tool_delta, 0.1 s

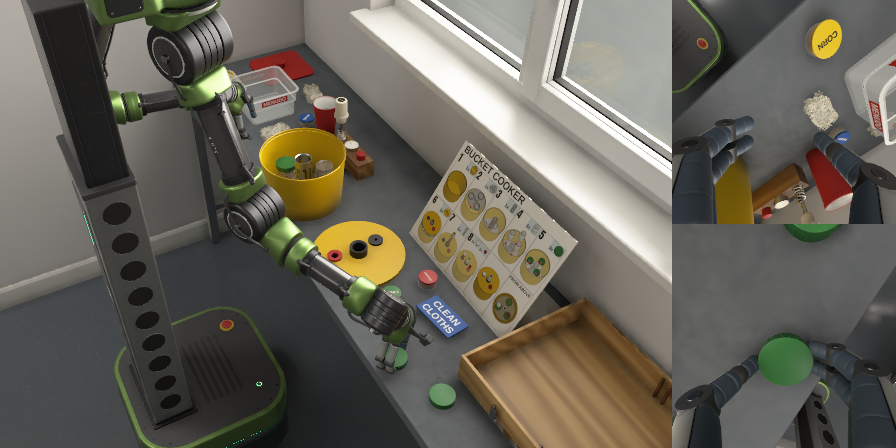R 128 1335 998, 0 100 0, -53 0 -85, 50, tips 0 -33 145, 12 34 147, -12 34 147. L -267 1234 1770, 27 94 22, 22 -29 93, 65, tips 0 41 145, 12 -40 147, -12 -40 147. Base. Camera 2152, 0 68 73, 100 1 0

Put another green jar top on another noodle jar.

R500500497500500500484t500520494i500483496m500482496 L500500500500500500501t500500500i500500500m500500500 B500500500
